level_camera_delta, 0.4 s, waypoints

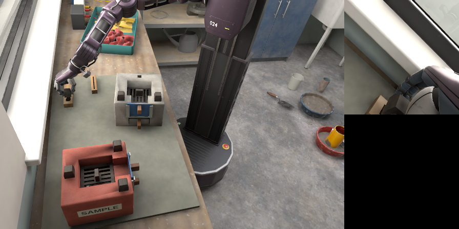R -355 740 835, 0 100 0, -96 0 -27, 22, tips 13 21 104, 20 55 106, 6 56 105, -8 33 49, -18 33 44. Base. Camera 815, 8 70 71, 99 -11 0

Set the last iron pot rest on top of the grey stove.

R544454511500473500485t502520493i498489497m499489496r500500500l500501499 B500500500
